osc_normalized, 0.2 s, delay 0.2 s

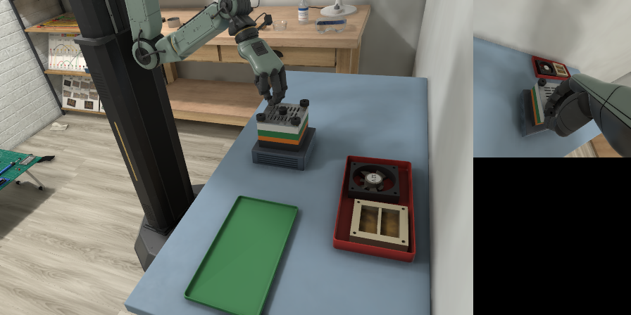R 458 -16 152, 0 1 -100, 86 -51 -1, 15, tips 19 39 148, 31 73 150, 8 73 149, -14 52 68. Camera 876 -818 623, -46 66 -60, 86 50 -12

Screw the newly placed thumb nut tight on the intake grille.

[0.000, 0.000, 0.000, 0.007, 0.003, -0.183, 0.74, -0.013, -0.066, 0.008, 0.006, 0.037, 0.007, 0.000, 0.025, 0.006, 0.000, 0.000, 0.000]
